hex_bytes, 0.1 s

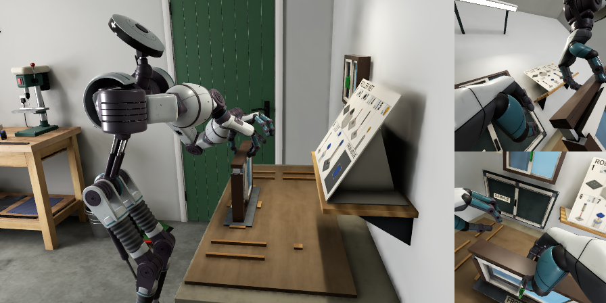R 47 400 1348, -1 95 30, 99 5 -15, 37, tips 21 30 153, 30 87 154, 6 87 154. L 157 384 1507, 49 65 -59, -41 76 50, 27, tips 21 -34 153, 30 -82 155, 6 -82 154. Base. Camera 653, -1 28 96, 100 4 0

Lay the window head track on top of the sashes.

7EF803820800800800D03800800800800800800800800800800800800800800800C56800800800800800800800800800800800800
